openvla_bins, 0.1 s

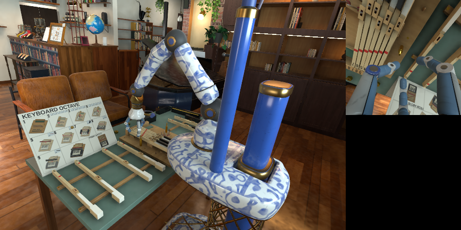R -209 93 1127, -9 90 43, -61 29 -73, 49, tips 0 -17 146, 35 20 146, -35 20 147. Base. Camera 650, 8 -92 -38

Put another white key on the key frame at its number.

117 134 113 128 128 128 87 128 128 128 128 128 128 128 128 128 128 128 128
